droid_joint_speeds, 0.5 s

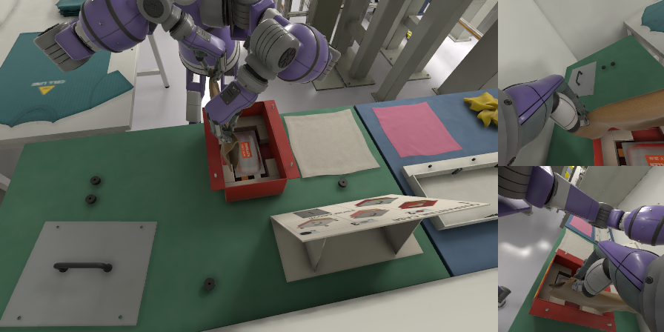R joints 120 16 -65 114 99 -74 6, 335 120 283, -1 2 -100, -8 100 2, 1, tips 16 31 124, 21 48 125, 4 45 124, -13 47 121. L joints 110 48 -51 92 94 -86 -13, 552 176 284, 1 -2 -100, -57 82 -2, 0, tips 16 -29 124, 21 -43 123, 5 -41 121, -12 -47 122. Torso joints 398. Base. Camera 928 256 731, -54 -2 -84, -8 100 2

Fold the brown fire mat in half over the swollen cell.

[-0.14, 0.03, -0.10, 0.10, -0.16, 0.08, 0.01, 1.00, 0.000, 0.000, 0.000, 0.000, 0.000, 0.000, 0.000, 0.000, 0.000, 0.000, 0.000, 0.000, -0.17, 0.06, -0.01, 0.10, -0.07, 0.13, -0.03, 1.00, 0.000, 0.000, 0.000, 0.000, 0.000, 0.000, 0.000, 0.000, 0.000, 0.000, 0.000, 0.000, 0.000, 0.000, 0.000, 0.000]
